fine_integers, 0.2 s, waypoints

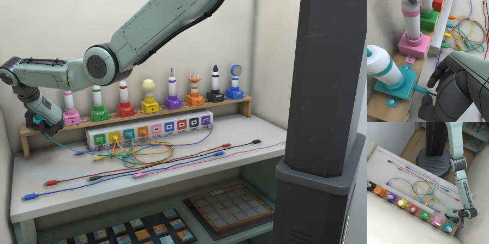R 802 23 114, 53 6 -85, -54 -74 -39, 7, tips 22 37 128, 24 75 130, 8 52 89, -13 49 79. Base. Camera -204 632 533, 52 -78 -35, -84 -55 -2
80191,2262,11382,-26193,9800,-7187,748,2169,3737,12812,2357,7541,13043,822,5249,8919,-1344,4861,7938,0,0,0

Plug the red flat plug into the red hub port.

79142,2886,11401,-26193,9804,-7194,749,2180,3660,12815,2318,7558,13028,820,5261,8888,-1343,4863,7956,0,0,0
